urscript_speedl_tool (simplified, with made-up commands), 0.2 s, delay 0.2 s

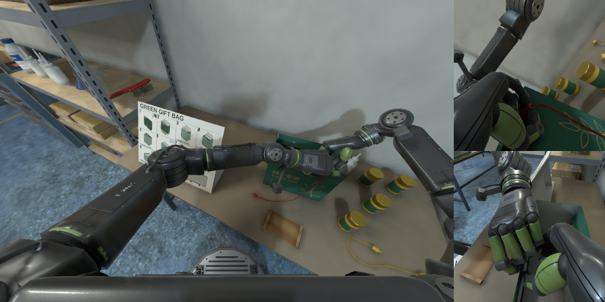R 333 437 284, -26 83 -50, -88 1 48, 11, tips 9 30 123, 15 68 125, 6 43 73, -9 40 65, -21 40 58. L 332 450 277, 64 74 22, -75 52 41, 2, tips 24 -35 104, 20 -57 107, 6 -45 63, -10 -43 56, -22 -42 51. Base. Head 0 50. Camera 1412, 0 77 64, 100 0 0

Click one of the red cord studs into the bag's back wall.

right: speedl(in_tool([-0.013, 0.003, -0.010, 0.00, 0.00, 0.00]), a=5)
right: rq_move(231)
right: set_thumb([0.000, -0.010, 0.002])
right: set_index([0.000, 0.013, 0.000])
right: set_middle([0.000, 0.000, -0.007])
right: set_ring([0.001, 0.004, -0.005])
right: set_little([-0.001, 0.001, -0.005])
left: speedl(in_tool([0.010, -0.003, -0.008, 0.00, 0.00, 0.00]), a=5)
left: rq_move(254)
left: set_thumb([0.000, 0.000, 0.000])
left: set_index([0.000, 0.000, 0.000])
left: set_middle([0.000, 0.000, 0.000])
left: set_ring([0.000, 0.000, 0.000])
left: set_little([0.000, 0.000, 0.000])
set_base([0.000, 0.000, 0.00])
set_head([0.00, 0.00])
